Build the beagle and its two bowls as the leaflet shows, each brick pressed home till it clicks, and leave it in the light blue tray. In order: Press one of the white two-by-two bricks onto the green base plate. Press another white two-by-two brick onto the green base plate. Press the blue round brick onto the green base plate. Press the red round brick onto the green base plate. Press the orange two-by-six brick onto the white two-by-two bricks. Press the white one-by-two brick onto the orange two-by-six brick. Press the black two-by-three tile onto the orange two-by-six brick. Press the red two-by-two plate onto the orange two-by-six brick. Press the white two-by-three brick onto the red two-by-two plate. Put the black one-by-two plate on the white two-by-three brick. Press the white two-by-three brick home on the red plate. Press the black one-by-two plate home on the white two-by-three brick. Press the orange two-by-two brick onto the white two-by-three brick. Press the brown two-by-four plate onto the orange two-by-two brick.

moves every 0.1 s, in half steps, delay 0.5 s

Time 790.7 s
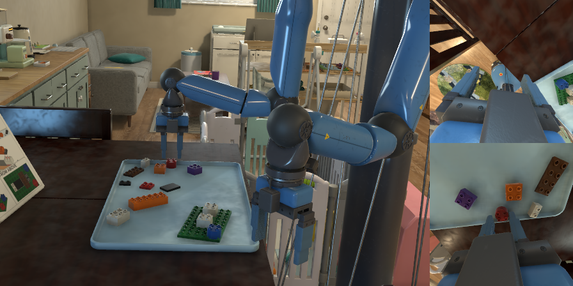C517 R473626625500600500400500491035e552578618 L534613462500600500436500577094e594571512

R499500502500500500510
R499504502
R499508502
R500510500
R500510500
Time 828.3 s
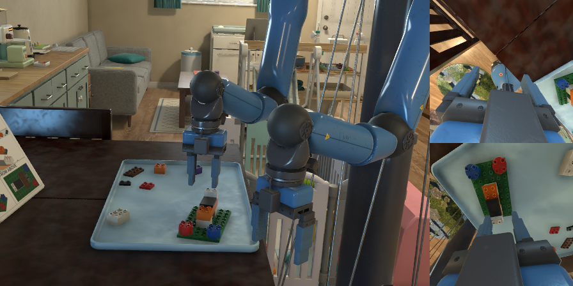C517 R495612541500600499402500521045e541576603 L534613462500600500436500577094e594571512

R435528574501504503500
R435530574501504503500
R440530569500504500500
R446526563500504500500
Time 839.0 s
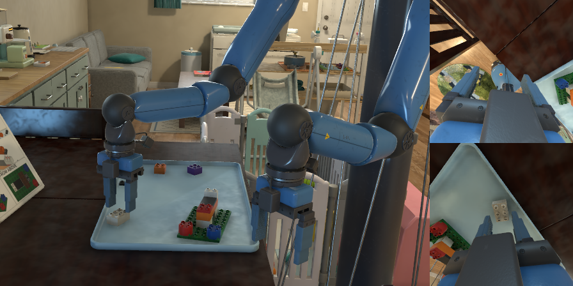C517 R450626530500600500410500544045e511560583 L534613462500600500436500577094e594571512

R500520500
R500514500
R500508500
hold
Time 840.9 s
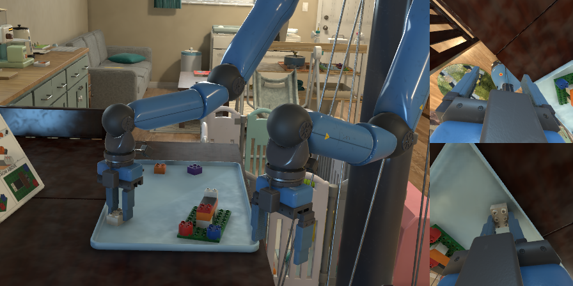C517 R450632531500600500410500544031e511560583 L534613462500600500436500577094e594571512

R599466487501484498500
R599468487501486498500
R595470487501486498500
R588476488501486498500
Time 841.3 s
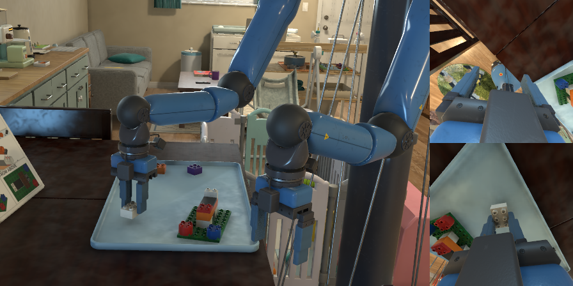C517 R466624528500600500407500536031e522567586 L534613462500600500436500577094e594571512

R572488490500490500500
R554502494500492500500
R530512496
R510516499
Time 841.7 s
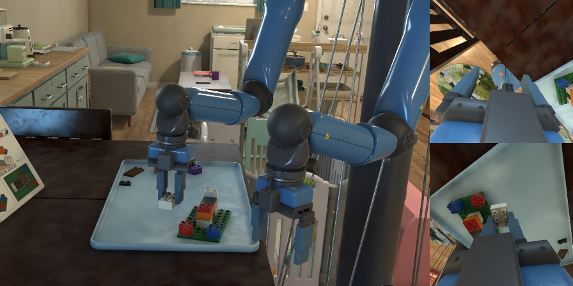C517 R485617526500600500404500527031e533571590 L534613462500600500436500577094e594571512

R500512500
hold
hold
hold
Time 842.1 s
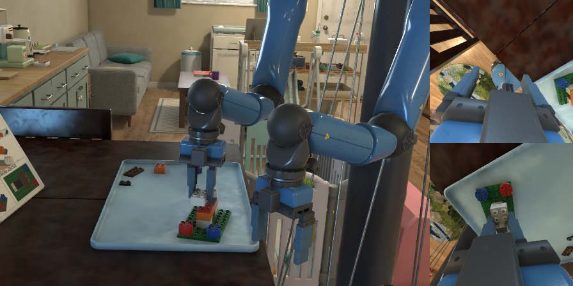C517 R499616524499600500402499520031e538573592 L534613462500600500436500577094e594571512

hold
R502500501500498500500
R502502501
R500504500
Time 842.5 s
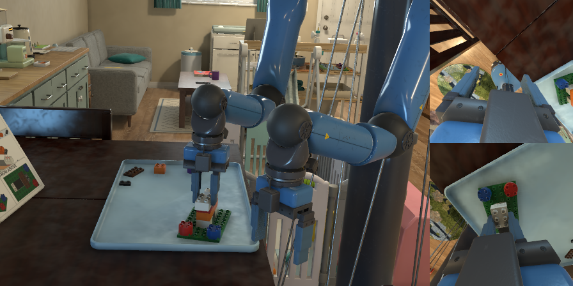C517 R499618524500600500402500520031e538573593 L534613462500600500436500577094e594571512

R500504500
R500504500
R500504500
R500504500
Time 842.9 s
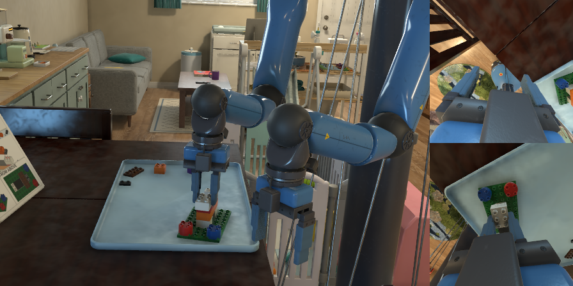C517 R500618524500600500402500519031e538573593 L534613462500600500436500577094e594571512

hold
hold
R500510500
R500514500
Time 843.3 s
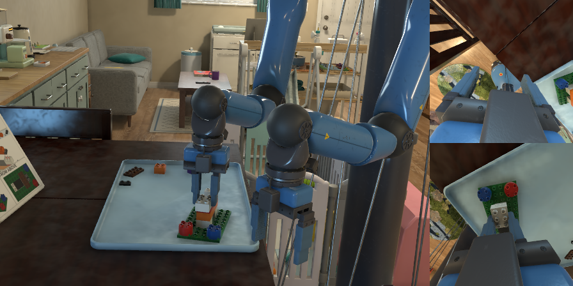C517 R500618524500600500402500519031e538573593 L534613462500600500436500577094e594571512

R500516500
R500516500
hold
R500518500
hold
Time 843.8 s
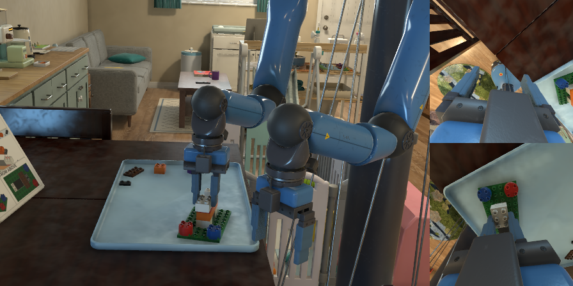C517 R500619524500600500402500519031e538573593 L534613462500600500436500577094e594571512

hold
R499508502
R499502502500500500514
R500500500
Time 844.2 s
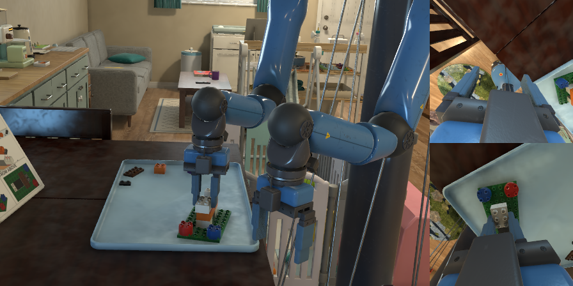C517 R500619524500600500402500519031e538573593 L534613462500600500436500577094e594571512

hold
hold
hold
hold
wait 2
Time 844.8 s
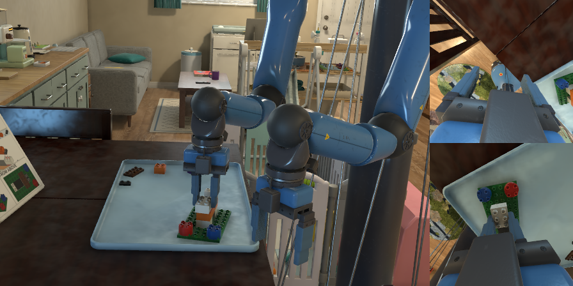C517 R499619524500600500402500519037e538573593 L534613462500600500436500577094e594571512

R499482502
R497462505500502500500
R481456521500514500500
R463462541500526500485
R453480554500532500500
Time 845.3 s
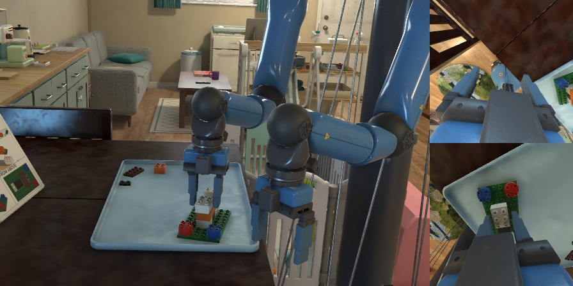C517 R499619524500600500402500519045e538573593 L534613462500600500436500577094e594571512

R448498560500536500500
R447510562500536500500
R446514559500536500500
R448516560502538501500
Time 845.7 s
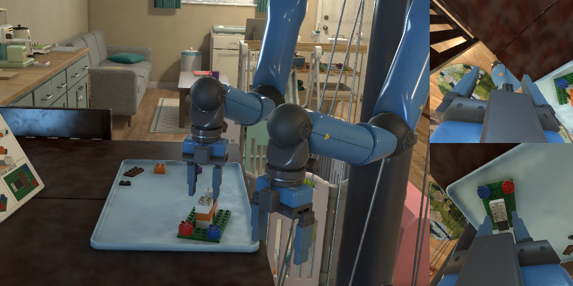C517 R497612527500600500403500526045e537573594 L534613462500600500436500577094e594571512

R448518560502538501500
R446518559500536500500
R445516561500536500500
R445516561502538501500
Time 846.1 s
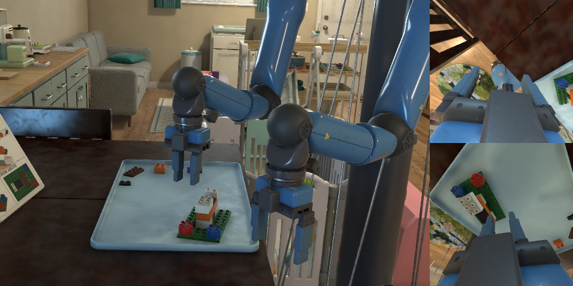C517 R485611540500600499414501551030e535574599 L534613462500600500436500577094e594571512

R445518561502538501500
R448518560502536501500
R448516560499536502500
R448516560499536502500
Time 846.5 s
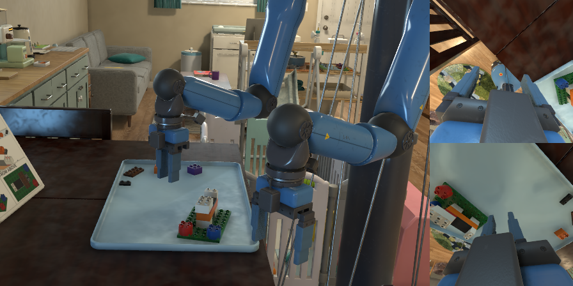C517 R472616555501600499434501575030e533575603 L534613462500600500436500577094e594571512

R448516560502536501500
R450516556502536501500
R452516553500534500500
R461520545500528500500
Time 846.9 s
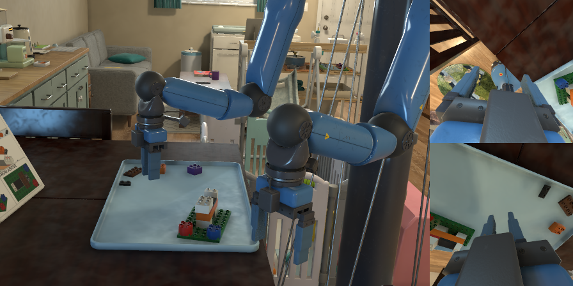C517 R461619567501600500455500589030e529574606 L534613462500600500436500577094e594571512

R470520533502520501500
R485520519502512501500
R494516506
R499510502
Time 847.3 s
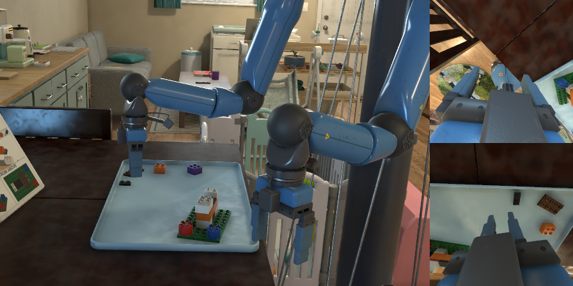C517 R450623580500600500481500598030e523573608 L534613462500600500436500577094e594571512

R500502500
hold
hold
hold
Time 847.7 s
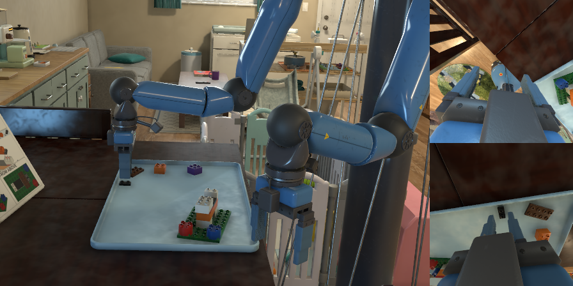C517 R444628586501600500495500600030e520572609 L534613462500600500436500577094e594571512

R500508500
R498514499
R498516499
R500514500
R502512501
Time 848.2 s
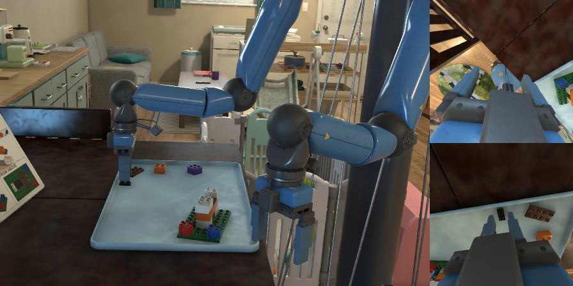C517 R444629586500600500494500600030e521572609 L534613462500600500436500577094e594571512

R500506500
R500502500
hold
R502500501500500500487
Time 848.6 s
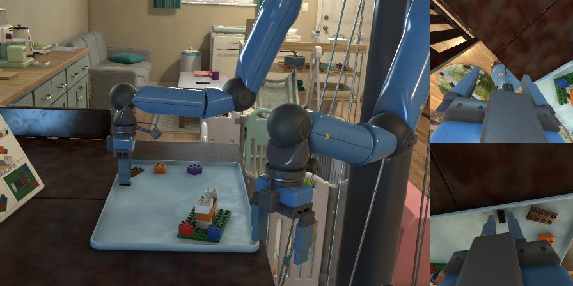C517 R444632586500600500494500600030e520572609 L534613462500600500436500577094e594571512

hold
hold
hold
hold
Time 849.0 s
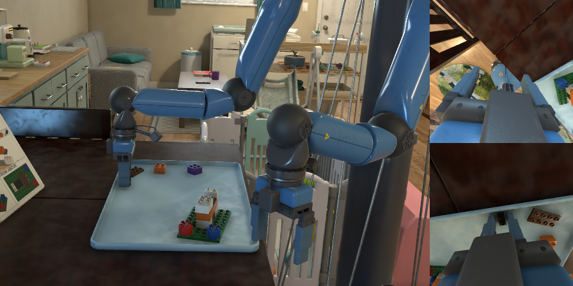C517 R444633586500600500494500600030e520572609 L534613462500600500436500577094e594571512

hold
R500498500500500500484
hold
hold
R500500500
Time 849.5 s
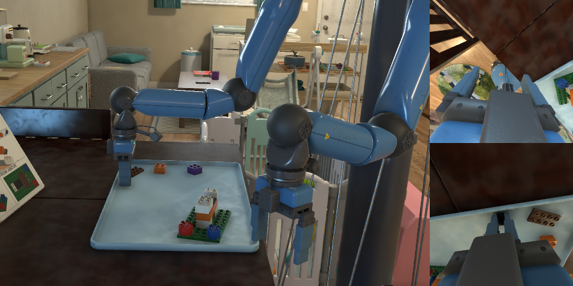C517 R444633586500600500494500600017e520572609 L534613462500600500436500577094e594571512

hold
hold
R507488499
R514480499
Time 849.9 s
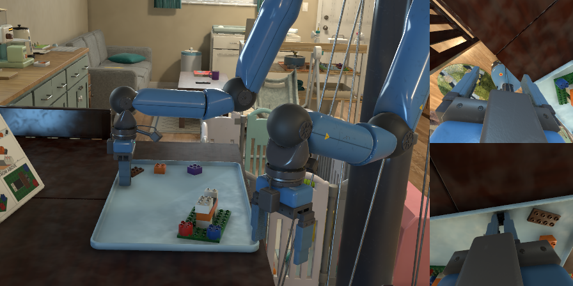C517 R444633586500600500494500600015e520572609 L534613462500600500436500577094e594571512

R524490498
R529506498
R519514499
R504512500
R500508500
hold
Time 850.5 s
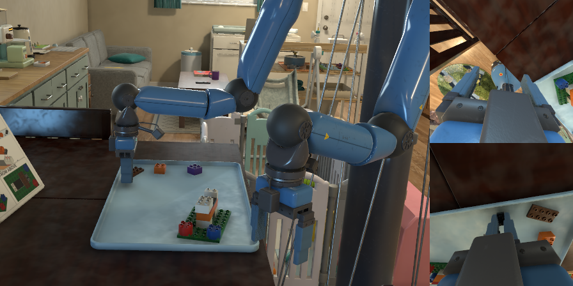C517 R447631585500600500494500600015e523573609 L534613462500600500436500577094e594571512

hold
hold
R502500501499500502516
hold
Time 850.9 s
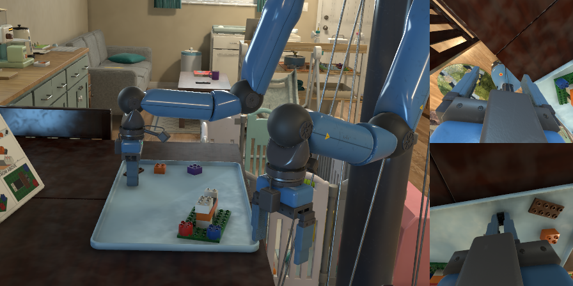C517 R449633585500600500494500600015e525573610 L534613462500600500436500577094e594571512

hold
hold
hold
hold
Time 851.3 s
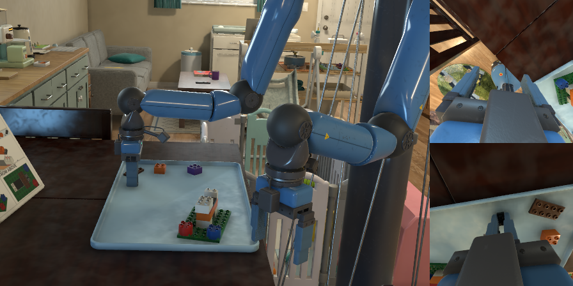C517 R449633585500600500494500600015e525574610 L534613462500600500436500577094e594571512

R500488500500494500500
R500480500501488498500
R500486500501478498500
R500494500500470500515
R500498500500466500500
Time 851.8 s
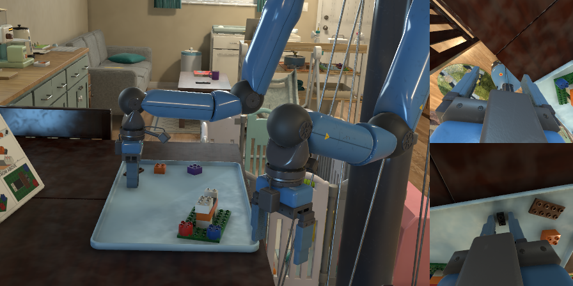C517 R449633585500600500494500600031e526574610 L534613462500600500436500577094e594571512

R500498500500464500500
R500498500500462500500
R502498501500462500500
R502498501500462500500
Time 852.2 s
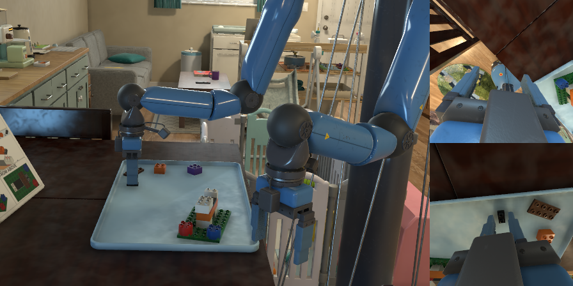C517 R449631585500600500482500598031e525574610 L534613462500600500436500577094e594571512

R500498500500462500500
R500498500500464500500
R500496500500464500500
R500498500500462500500
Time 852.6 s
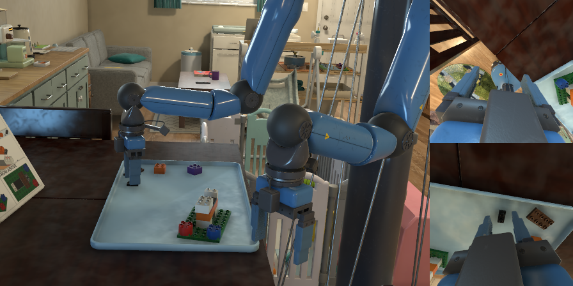C517 R449630585500600500452500588046e525574610 L534613462500600500436500577094e594571512

R500498500500462500500
R500498500500464500500
R500496500500464500500
R500498500500462500500
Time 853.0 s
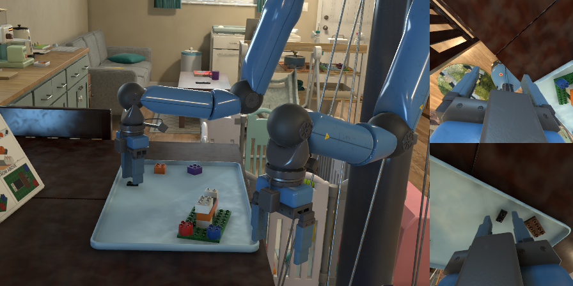C517 R449630585500600500432500573046e525574610 L534613462500600500436500577094e594571512

R500498500500462500500
R502498501500464500500
R500498500500464500500
R500498500500464500500
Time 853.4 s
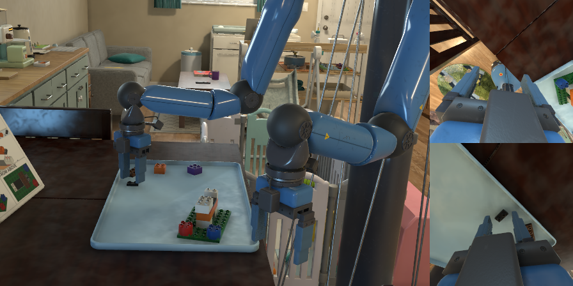C517 R449629585500600500412500547046e525573610 L534613462500600500436500577094e594571512

R500496500500466500500
R502498501500472500500
R500498500500478500500
R500498500500486500500
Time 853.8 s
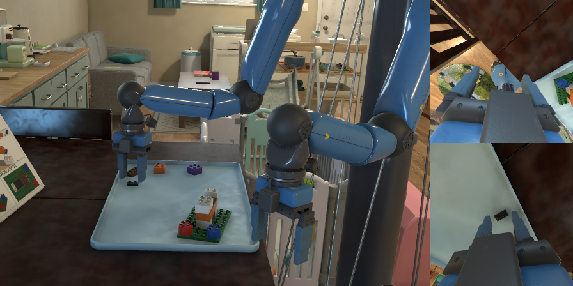C517 R449629585500600500403500524046e525573610 L534613462500600500436500577094e594571512

R500498500500492500500
hold
hold
R500500500
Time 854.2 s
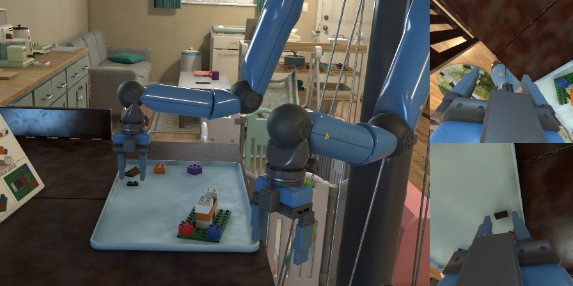C517 R449629585500600500400500498046e525573610 L534613462500600500436500577094e594571512

hold
hold
R502508501
R502516501
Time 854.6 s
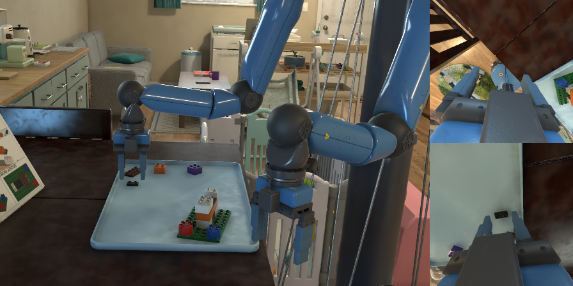C517 R449629585500600500400500495046e525573610 L534613462500600500436500577094e594571512

R502518501
R502514501
R500510500
R500506500
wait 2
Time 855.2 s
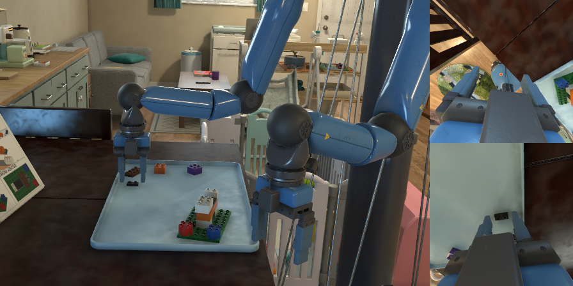C517 R449632585500600500400500495046e525574610 L534613462500600500436500577094e594571512

R500500500499500502487
hold
hold
hold
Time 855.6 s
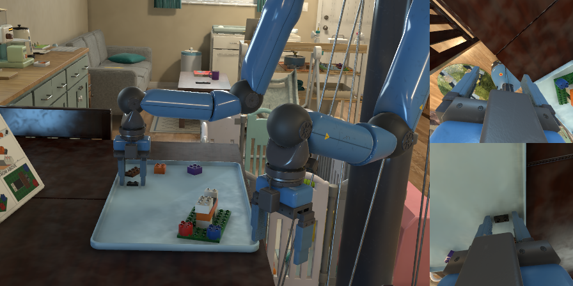C517 R449633585500600500400500495046e525574610 L534613462500600500436500577094e594571512

hold
hold
R502498501500500500486
hold
R500500500
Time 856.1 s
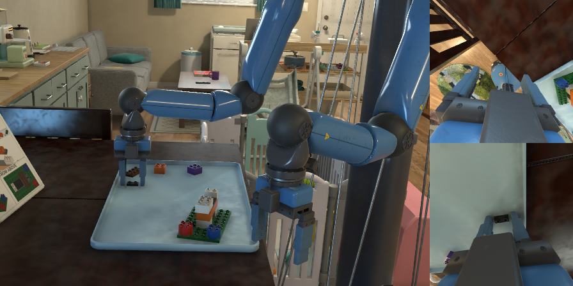C517 R449633585500600500400500495033e526574610 L534613462500600500436500577094e594571512

hold
hold
hold
R507488492500502500500
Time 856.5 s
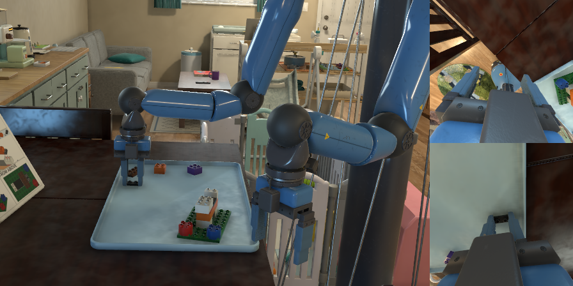C517 R449633586500600500400500495031e526574610 L534613462500600500436500577094e594571512

R516476479
R534470457500504500500
R547470437501508498500
R557472424501508498500
R558472418498508499500
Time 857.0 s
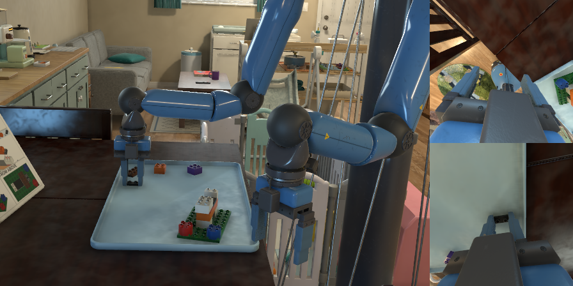C517 R450632585500600500400500495031e526574610 L534613462500600500436500577094e594571512

R559470416498508499500
R560470419498508499500
R560472419498508499500
R560472419499508497500
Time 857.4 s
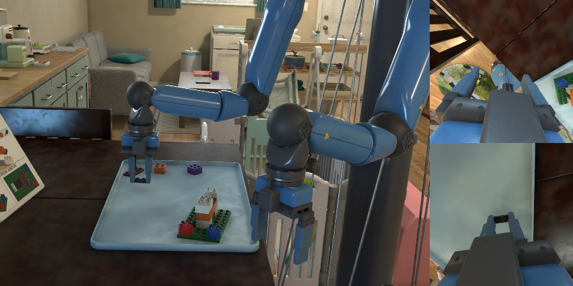C517 R459626572500600501400500500031e530575607 L534613462500600500436500577094e594571512

R561470417500508500500
R561470417500510500500
R559470416498510499500
R558472418499508497500
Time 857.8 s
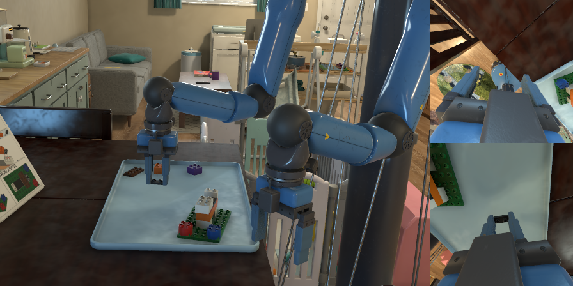C517 R472619554499600500400499506031e534575603 L534613462500600500436500577094e594571512

R556478421499508497500
R552484428498508499500
R542502443
R529516461500502500500
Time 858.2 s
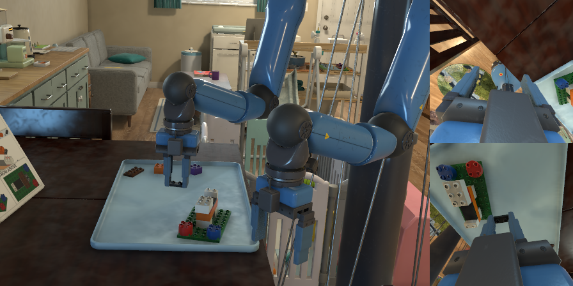C517 R485613536499600500401499513031e534573596 L534613462500600500436500577094e594571512

R514520483500502500500
R503516495
R499510502
R499504502
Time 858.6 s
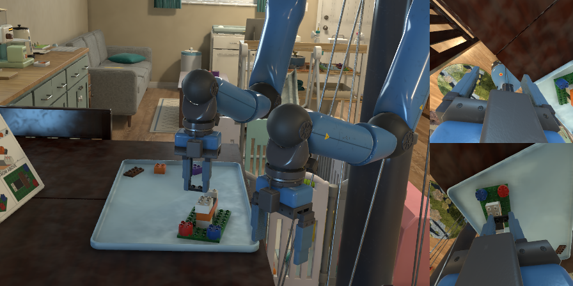C517 R497611519500600500402500518031e535571588 L534613462500600500436500577094e594571512

hold
hold
hold
R502500501
